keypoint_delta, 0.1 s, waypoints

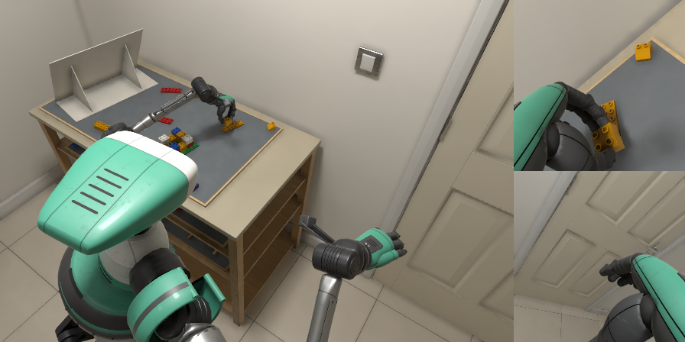R 263 741 441, 22 96 16, 78 -27 57, 96, tips 15 -12 123, 21 106 124, 4 106 125, -13 107 122, -28 104 102. L -103 972 1205, 0 100 1, -61 1 -79, 26, tips 14 -25 124, 24 -66 126, 7 -67 125, -10 -42 56, -22 -42 51. Base. Camera 1071, 1 73 69, 100 -2 0

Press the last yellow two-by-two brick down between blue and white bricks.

R500500501500499499500499499 L455499483509500508491501486t503476492i498514496m499513495r500500500l500500500 B500500500
